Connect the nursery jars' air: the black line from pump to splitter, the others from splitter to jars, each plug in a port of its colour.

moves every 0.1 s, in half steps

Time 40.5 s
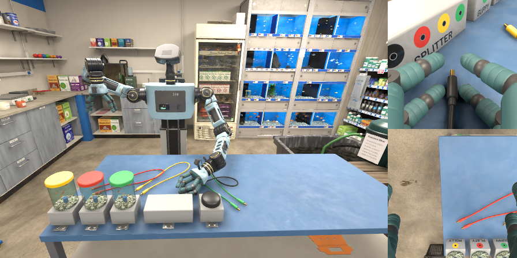C521 R378562483500600500600500507111t519434631i519566631m481566631r481434631e337530545 L490632413427533441437500578014t519515631i519485631m481485631r481515631e545605520

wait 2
L500502502
L500504502500500502500
hold
Lr500501500
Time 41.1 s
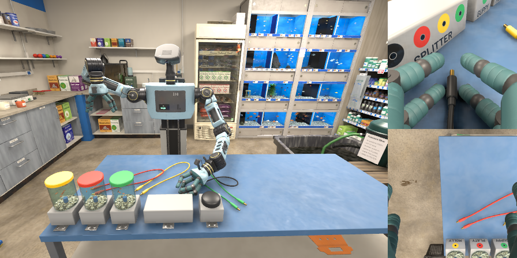C521 R378562484500600500600500507111t519434631i519566631m481566631r481434631e337529544 L490632413426532441437500578014t519515631i519485631m481485631r481515631e545605520

hold
hold
L502504502
Lr500502501
Lm500500501
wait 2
Lm500518492r500482492
Lm500521489r500480491
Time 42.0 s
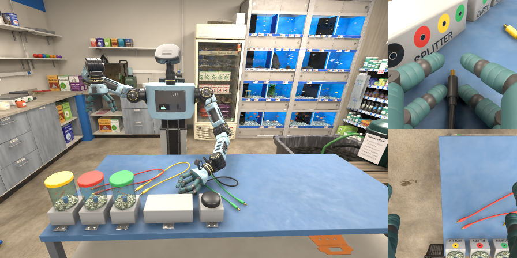C521 R378562483500600500600500507111t519434631i519566631m481566631r481434631e337529544 L490632413426532441437500578014t519515631i519485631m481487631r481514631e544605520

Lm500518490r500482491
Lr499484493
Lr498484493
Lm500516492r498485493
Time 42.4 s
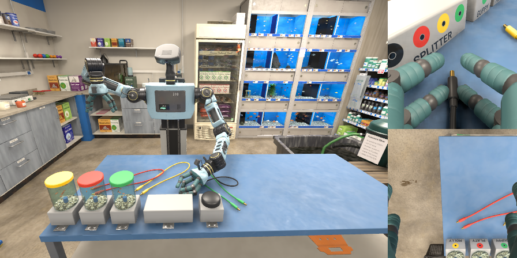C521 R378562483500600500600500507111t519434631i519566631m481566631r481434631e337529544 L490632413426532441437499578014t519515631i519485631m481490629r481512630e544605520

Lr498485493
Lr498485493
Lm500515493r498485493
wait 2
L502494502
L502480502
L503458504
L503436506500498500500e534480499
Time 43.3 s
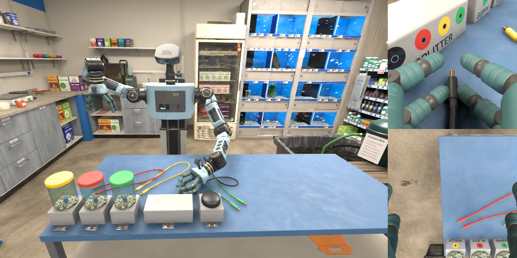C521 R378562483500600500600500507111t519434631i519566631m481566631r481434631e337529544 L490630412426533441437499578014t519515631i519485631m481490629r481512630e546605520

L504414514500486500500
L505400520502474500500
L504406528500460500500
L501422532500450500500
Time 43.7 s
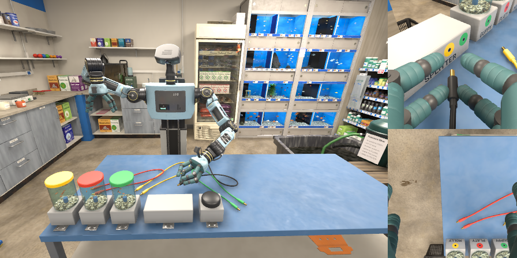C521 R378562483500600500600500507111t519434631i519566631m481566631r481434631e337530545 L491617414434534433428500570014t519515631i519485631m481490629r481512630e555600522

L499446533498444502500
L500464528496440503500
L507482521496436503500
L512498516496434503500
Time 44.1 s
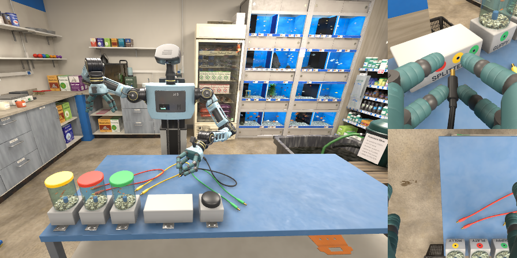C521 R378562483500600500600500507111t519434631i519566631m481566631r481434631e337529545 L490610418453534418413500550014t519515631i519485631m481489629r481512630e552607529

L516516510498432502500
L516530502498434502500
L515544492500436500500
L512556482500444500500
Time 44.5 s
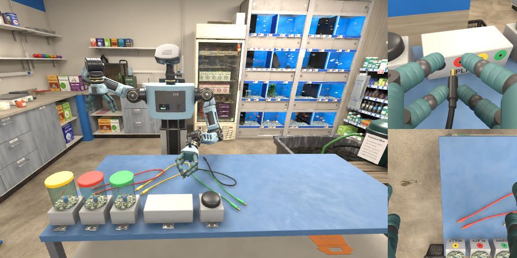C521 R378562483500600500600500507111t519434631i519566631m481566631r481434631e337529544 L493613419487532406401500513014t519515631i519484631m481489629r481512629e533618535

L506560473502458500500
L503556467502474500500
L504546469
L505536475
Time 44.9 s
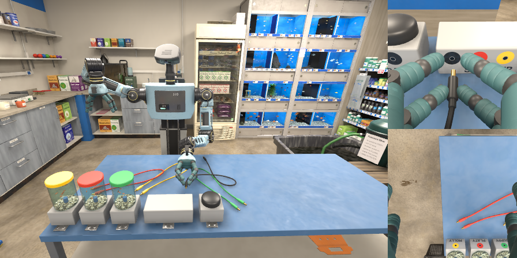C521 R378562483500600500600500507111t519434631i519566631m481566631r481434631e337529544 L494622414505533406400500495014t519515631i519484631m481489629r481512629e520620535

L502520486
L501510494500498500500
hold
hold
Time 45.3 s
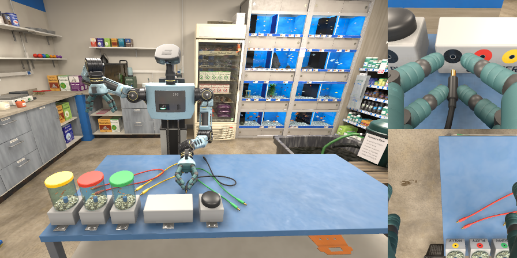C521 R378562483500600500600500507111t519434631i519566631m481566631r481434631e337529544 L495624412506533406400500494014t519515631i519484631m481489629r481512629e518619534

hold
hold
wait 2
Lm500518489r500482490
Lm500519488r500480488
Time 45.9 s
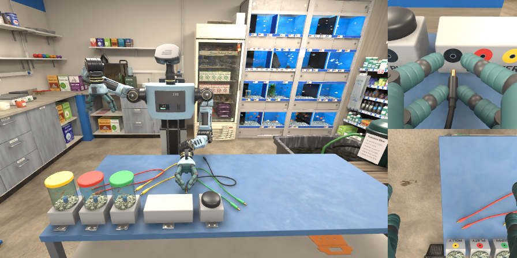C521 R378562483500600500600500507111t519434631i519566631m481566631r481434631e337529544 L495624412506533406400500494014t519515631i519484631m481489629r481511629e518619534

Lr500480489
Lm500520489
Lr500482490
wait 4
L501498496500498500500
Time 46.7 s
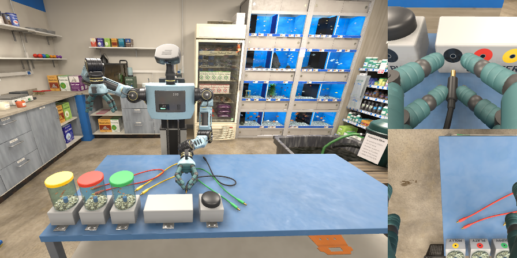C521 R378562483500600500600500507111t519434631i519566631m481566631r481434631e337529544 L495624412506533406400500494014t519515631i519484631m481489629r481511628e518619534

L500498488500496500500
L501498480500494500500
L501496476500492500500e486488474
L503496477
